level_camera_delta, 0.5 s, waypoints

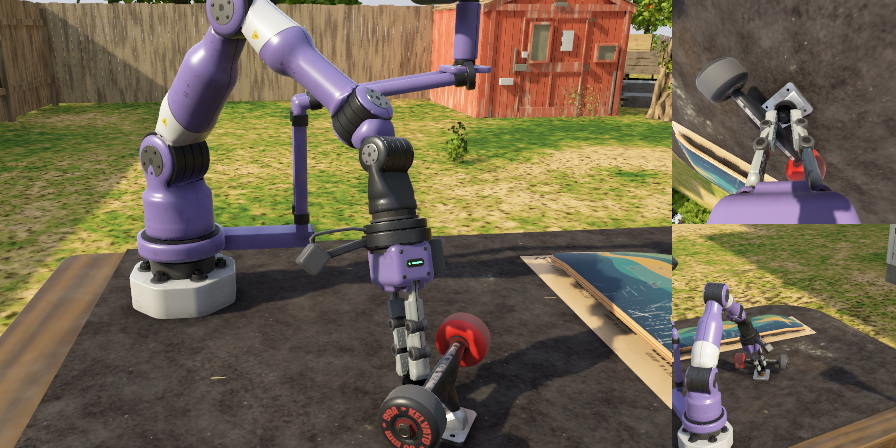R 76 314 531, 12 93 -34, -35 36 86, 16. Camera 371, 0 30 95, 100 0 0

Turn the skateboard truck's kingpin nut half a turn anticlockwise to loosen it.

R500503501503507502510
